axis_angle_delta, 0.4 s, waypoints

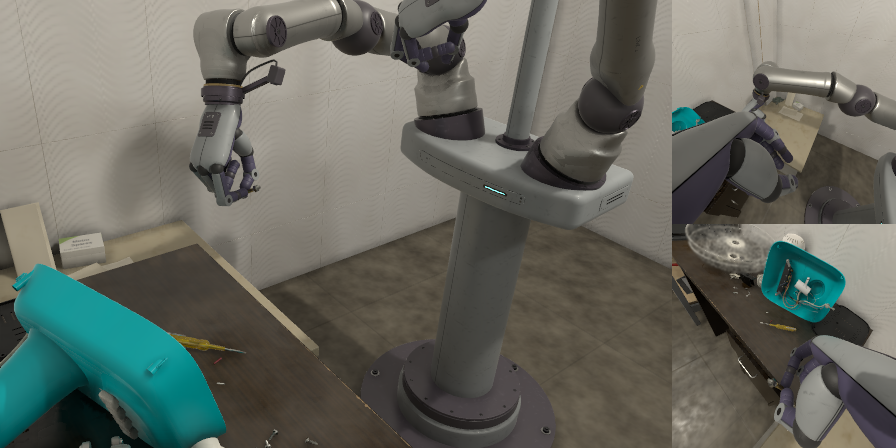R 678 -14 872, -37 13 -92, 89 34 -31, 0, tips 17 42 113, 24 57 114, 6 32 79, -11 28 71. L 472 156 1112, -53 -24 -81, -66 72 22, 17, tips 16 -34 137, 24 -69 138, 5 -68 138, -11 -31 88. Camera 1171 747 1340, -58 -65 -49, -76 65 5

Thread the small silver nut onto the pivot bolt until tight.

right position: 5.3 -1.2 -3.1; rotation: -0.43 -0.81 0.39 17.7; thumb: 0.1 0.6 -0.5; index: 0.0 -0.4 -0.2; middle: 0.0 0.0 0.0; ring: 0.0 0.0 0.0
left position: 0.0 0.0 0.0; gripper: 1.8; thumb: 0.0 0.0 0.0; index: 0.0 0.0 0.0; middle: 0.0 0.0 0.1; ring: 0.0 0.0 -0.1
